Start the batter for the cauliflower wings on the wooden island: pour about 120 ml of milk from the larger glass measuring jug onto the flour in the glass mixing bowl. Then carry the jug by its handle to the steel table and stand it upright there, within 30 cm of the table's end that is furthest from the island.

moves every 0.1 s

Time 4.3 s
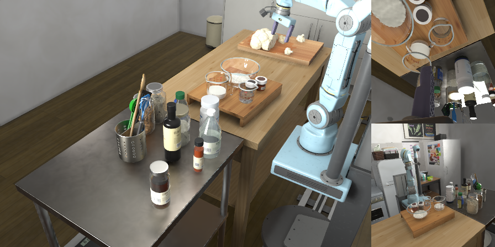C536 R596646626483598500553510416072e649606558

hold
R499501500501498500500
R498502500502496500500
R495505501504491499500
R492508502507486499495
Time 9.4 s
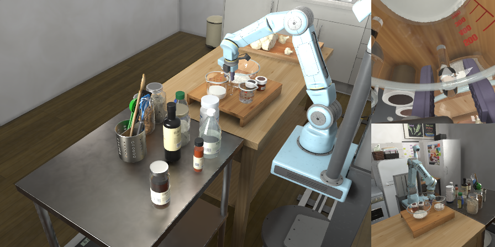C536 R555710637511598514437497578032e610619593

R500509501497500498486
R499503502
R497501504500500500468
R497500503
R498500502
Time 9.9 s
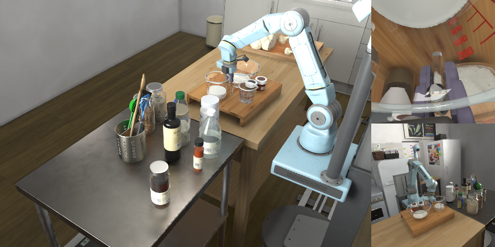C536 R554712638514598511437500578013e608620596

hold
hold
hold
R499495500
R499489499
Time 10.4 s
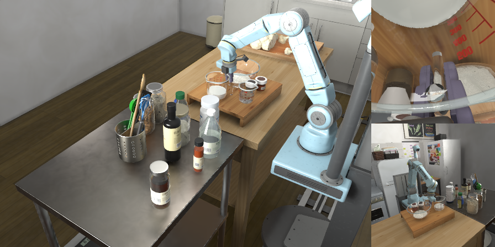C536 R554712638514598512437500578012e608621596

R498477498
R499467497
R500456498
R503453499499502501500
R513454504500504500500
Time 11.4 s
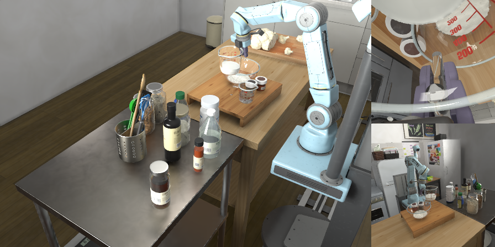C536 R571681645520597513447500585012e622613587

R548491525502510495500
R548490526503510493500
R548489527504510490500
R546489526504510489500
R543488525504510488500
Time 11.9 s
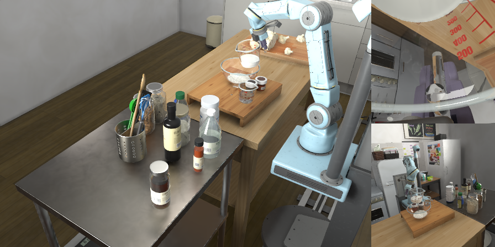C536 R599676661541590514465502594012e626612589

R539488524505510488500
R532490520504508489500
R526492516503506491500
R517494510502504495500
R510496507501503497500
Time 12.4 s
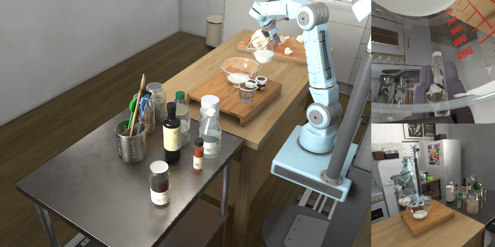C536 R616672670560579513479500598012e624614594

hold
hold
hold
R498497499501499500500
R496495499501500497500
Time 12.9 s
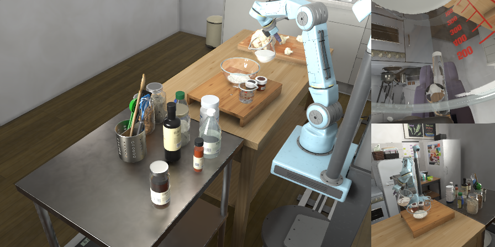C536 R617671671562577513480500598012e624615595

R493493498502500493500
R491491499502500490500
R491491498502500489500
R491491498502500489500
R491491498503500489500
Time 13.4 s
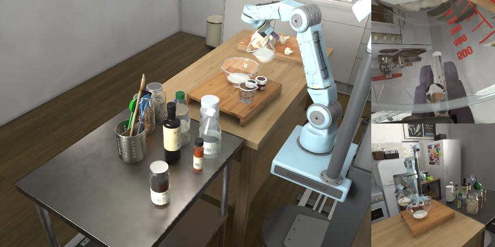C536 R613668670576563515480500598012e617617596

R491492498503500490500
R493493498502500492500
R494494499501500492500
R494495499501500493500
R493496498501500494500
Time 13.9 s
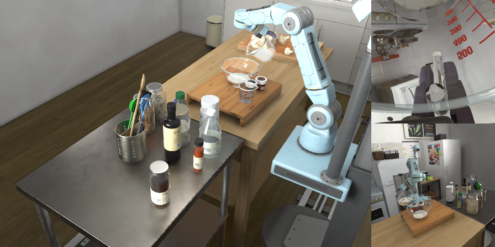C536 R609665670586548517480500598012e611620596

R494497498502500495500
R495497499502500495500
R495497499501500495500
R495497499501500494500
R494498498501500494500
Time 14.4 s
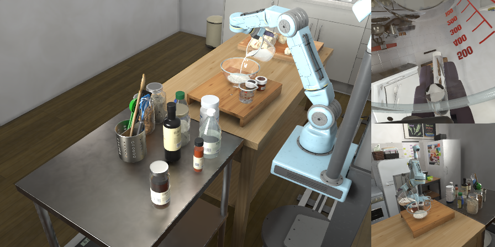C536 R606664669591538518480500598012e606622596

R494498498501500495500
R495497499501500495500
R495497499501500495500
R494498498501500495500
R494498498502500495500
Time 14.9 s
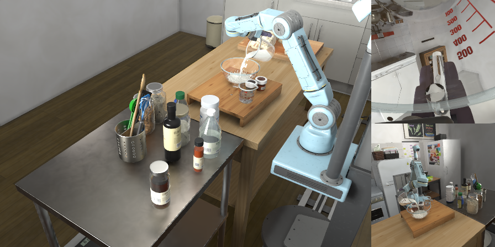C536 R604663669594529519480500598012e601624596

R494499499502500494500
R494499499501500494500
R494498498501500495500
R494498498501500495500
R495499499501500495500e494505502
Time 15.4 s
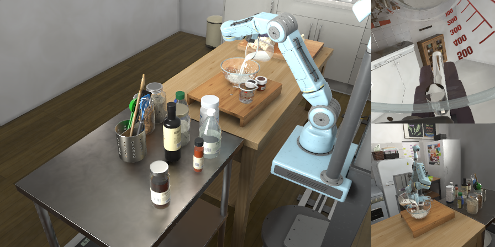C536 R600663668597517520480500598012e596627595

R496499500501500496500
hold
R499499499
hold
hold
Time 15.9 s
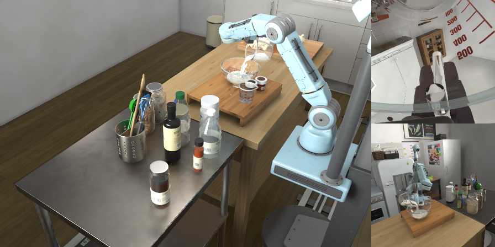C536 R599663668597514520480500598012e595628596

hold
hold
hold
hold
hold
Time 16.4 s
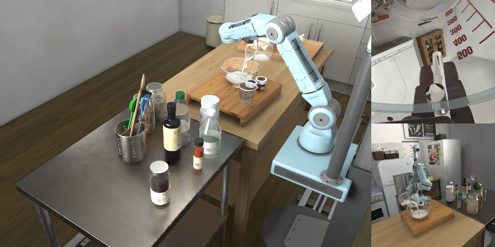C536 R599663668597514520480500598012e595628596

hold
R503499500500500502500
R506499501499500505500
R510500502498500509500
R513501502498500513500
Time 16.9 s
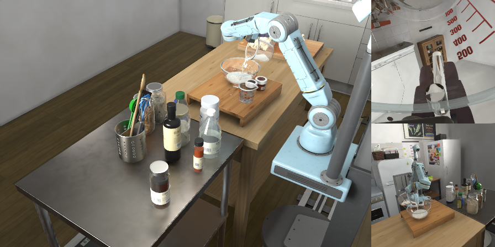C536 R601664668596521519480500598012e598626596

R516502503497500516500
R517502503496500518500
R516503503496500518500
R515504502497500518500
R514506502497500518500
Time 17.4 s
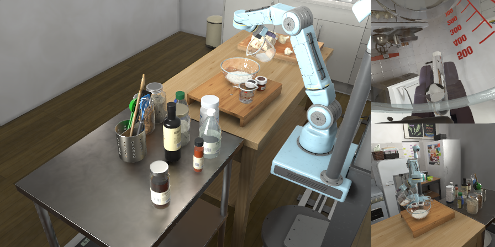C536 R610666670584551517480500598012e612619597

R511506499497500518500
R502503490497500517500
R493498479497500516500
R483493467497500514500
R476491459498500512500
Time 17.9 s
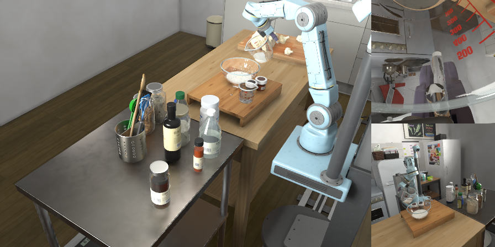C536 R609667662566574513480500598012e623613590

R473489455498500512500
R473489454498500512500
R472488454497500512500
R471488454497501512500
R471488454498501513500
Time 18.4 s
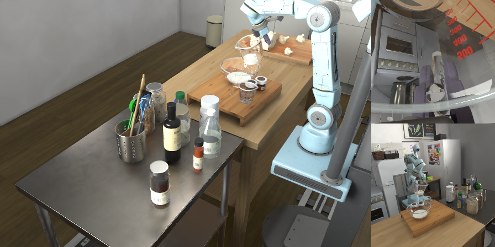C536 R594661637549587510480500598012e629609577

R472489454498500512500
R471488453497500512500
R471488454497500512500
R473488456497501513500
R474489458498501512500
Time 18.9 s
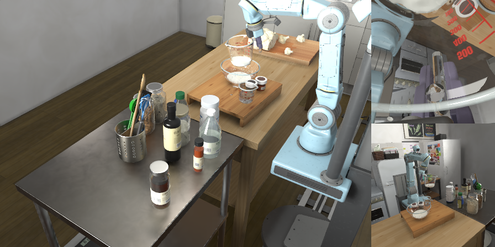C536 R580656613530595506480500598012e635607569

R477490464498500510500
R481491471498500508500
R487493481498500507500
R492496489
R497497495
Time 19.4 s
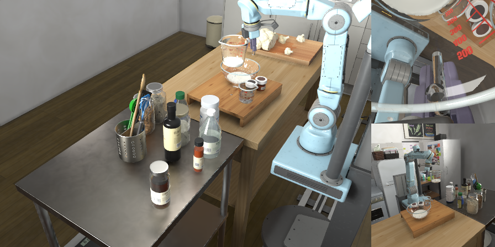C536 R571653599519598504480500598012e637607566

R499498498500501502500
R500498500500500503500
hold
hold
B500501500
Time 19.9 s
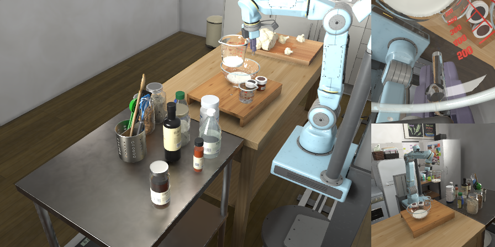C536 R571653599518598504480500598012e637607566

R499498500499500502500 B500508500
B500521500
R499498498500500502500 B500535500
B500547499
B501555499
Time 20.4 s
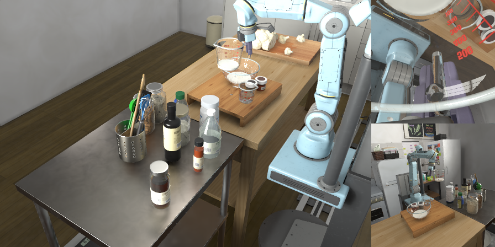C536 R564653588517598503480500598012e630607554

B501557499
B500555500
B500548500
B500538500
B500525500
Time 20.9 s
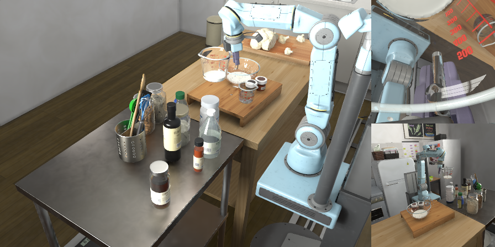C536 R549653566517598504480500598012e615607532

B500512500
hold
hold
hold
hold
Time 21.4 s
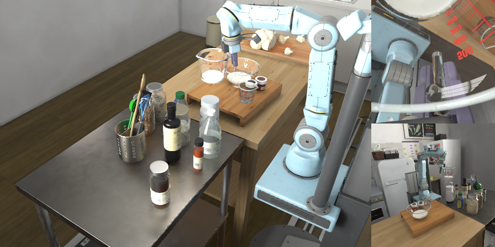C536 R547653563517598503480500598012e613607529

hold
hold
R498497496
R494497491
R489496483
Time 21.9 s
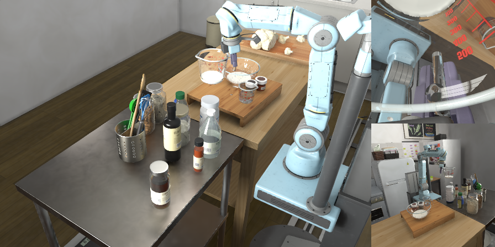C536 R546653561517598503480500598012e613607529

R483494476
R478492467500501502500
R474492462
R472491458499501501500
R471491458499501501500
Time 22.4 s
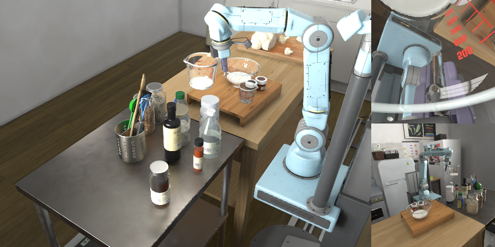C536 R534649543517598504482500598012e606608530

R471492457499501502500
R471493457500501502500
R471495458500501502500
R470498460499501501500
R469503461499501501500
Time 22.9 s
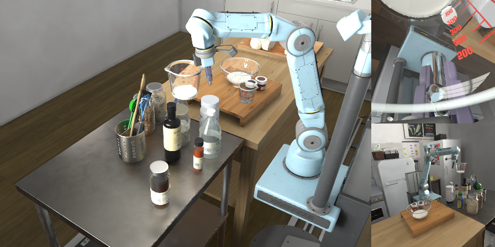C536 R518647520517598503484500599012e589612529

R468507463
R469511466500501502500
R470514469
R470519472499501502500
R470522475
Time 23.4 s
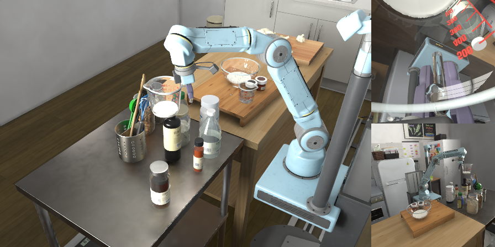C536 R502655502517598502486500599012e570621523

R472524478500501502500
R473526480
R474528483
R474530486500501501500
R475530487
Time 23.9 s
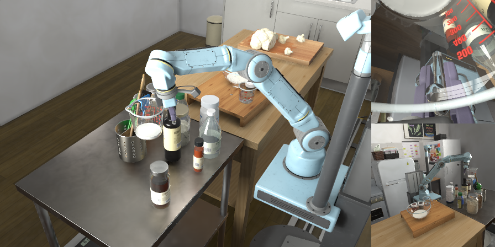C536 R487670492518598502487500599012e555633517

R475530488
R476529487
R476529488
R476530489500499502500
R477530492500496502500
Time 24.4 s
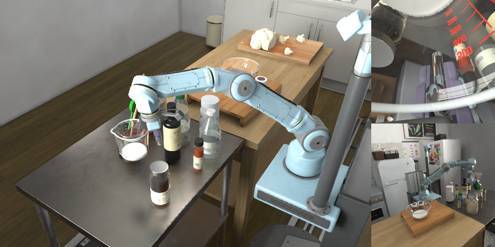C536 R476686485518598502487500599012e542648511

R479530497500493502500
R481530500500489502500
R483529504500486502500
R485528506500484502500
R486526509500483502500
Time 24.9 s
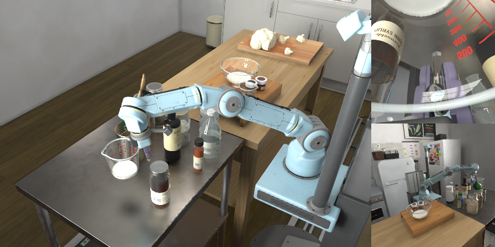C536 R465705485516598506466500594012e534661508

R487525510500483502500
R488524510500483502500
R490523509500484501500
R492523507499487501500
R494522504499492502500
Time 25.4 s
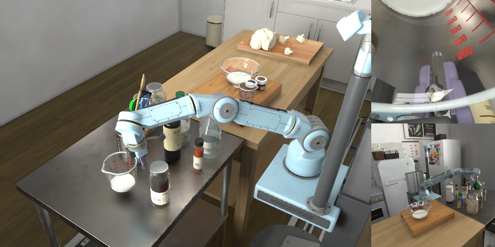C536 R460720490514598511439500580012e530668510

R497516502499496502500
R498510501
R499504500
hold
hold
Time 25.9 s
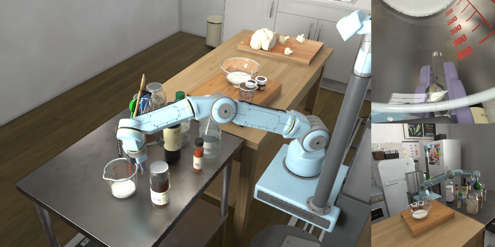C536 R459726491513598512437499577012e529670511

hold
hold
hold
R498497500
R498496500
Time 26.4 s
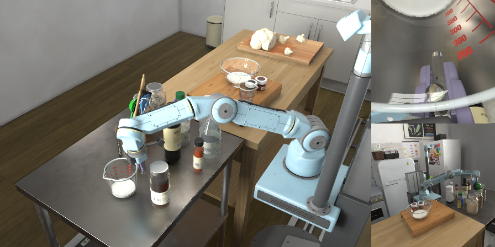C536 R459726491513598511437500577012e529670511

hold
hold
hold
R499499500
R499501500
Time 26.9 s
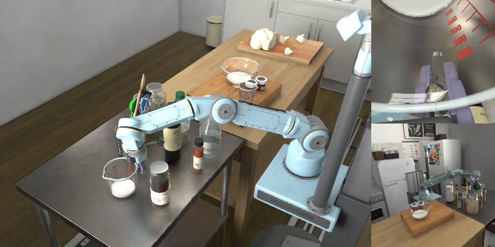C536 R459725491513598511437499577012e529670511

R499502500
R499502500
R500501499
R500501499498500501500
R499501499
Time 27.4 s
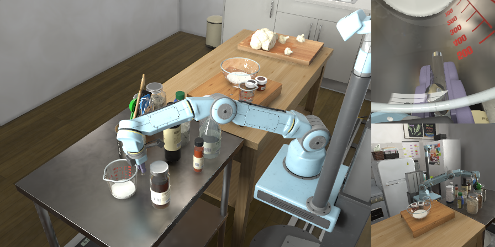C536 R459728491513599511437500577012e529670512

R499501500
R500498500
hold
hold
hold
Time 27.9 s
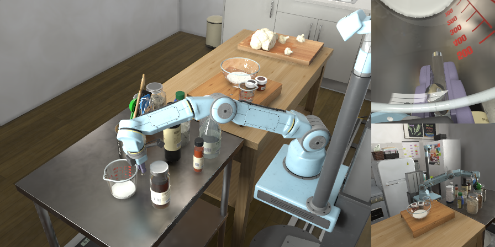C536 R459728491513599510437500577012e529670512

hold
hold
R499500500500500500525
hold
hold
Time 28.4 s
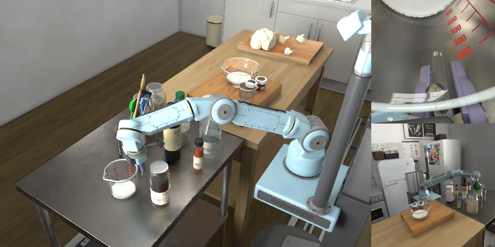C536 R459727491514598511437500577026e529671512

R500501500500500500500
hold
hold
R501500499
R502500498
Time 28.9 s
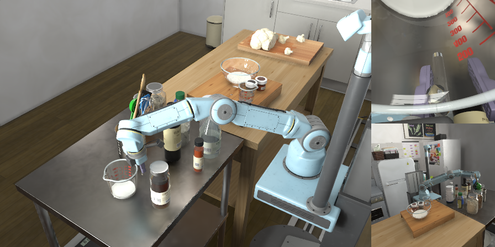C536 R459728491514598511437500578037e529671512

R503499497
R502496497
R501491498
R501483499
R501474499500500501506
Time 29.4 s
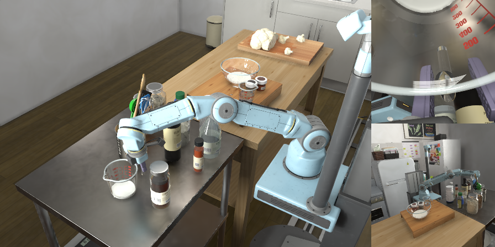C536 R460724490514598511437500577037e530669511

R502468498498500505500
R505465496496500509511
R507468495495500513500
R507475492494501515507
R507480492493501516500
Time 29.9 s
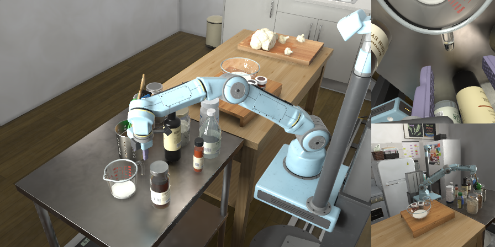C536 R462709487498600505437495578052e540650517

R507480493493501516508
R508480493493501516500
R507481492493501516507
R506482493494500516500
R506483494494500514500
